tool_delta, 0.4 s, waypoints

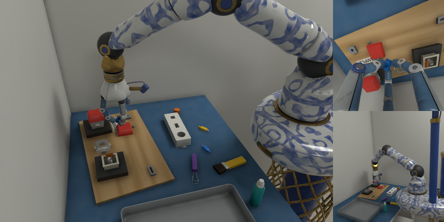R -152 503 681, -1 100 0, -45 0 -89, 19, tips 0 -18 146, 15 8 147, -15 8 147. Base. Camera 601, 1 57 82, 100 -1 0

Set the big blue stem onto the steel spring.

R539587497500501439485t500506498i491495495m508495496 B500500500
